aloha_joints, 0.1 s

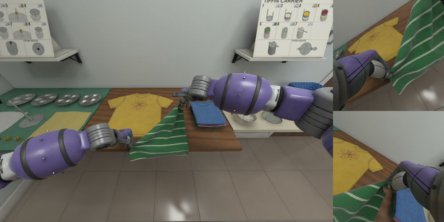R joints 108 35 -93 96 43 -61 76, 623 -81 957, 12 10 -99, 99 -1 12, 0, tips 15 47 124, 22 53 126, 7 52 126, -13 47 122. L joints 69 58 -70 118 34 -64 68, 461 177 830, -9 -11 -99, -100 0 9, 0, tips 15 -48 124, 22 -55 127, 3 -48 126, -12 -47 122. Torso joints 440. Base. Head 0 42. Camera 166 0 1331, 74 0 -67, 0 -100 0
[1.208, 1.004, -1.217, 2.065, 0.590, -1.116, 1.183, 0.00, 0.015, -0.048, 0.124, 0.022, -0.055, 0.127, 0.003, -0.048, 0.126, -0.012, -0.047, 0.122, 1.892, 0.617, -1.632, 1.670, 0.755, -1.068, 1.325, 0.00, 0.015, 0.047, 0.124, 0.022, 0.053, 0.126, 0.007, 0.052, 0.126, -0.013, 0.047, 0.122, 0.440, 0.000, 0.000, 0.000, 0.002, 0.734]

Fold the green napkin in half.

[1.206, 0.994, -1.214, 2.039, 0.567, -1.092, 1.179, 0.00, 0.022, -0.091, 0.097, 0.019, -0.026, 0.111, 0.006, -0.034, 0.117, -0.012, -0.047, 0.122, 1.818, 0.564, -1.643, 1.535, 0.632, -0.957, 1.357, 0.00, 0.021, 0.087, 0.098, 0.019, 0.025, 0.111, 0.005, 0.038, 0.118, -0.013, 0.047, 0.122, 0.440, 0.000, 0.000, 0.000, 0.001, 0.734]
